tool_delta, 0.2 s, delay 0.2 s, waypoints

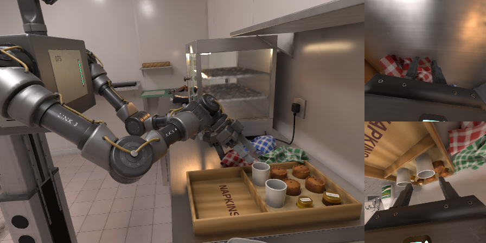R 199 330 653, 66 71 -26, 37 0 93, 67. L 143 441 877, 34 94 -5, 14 0 99, 31. Base. Camera 456, -2 30 95, 100 7 0

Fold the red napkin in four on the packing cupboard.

R500500500500500500500 L500500500500500500492 B500500500
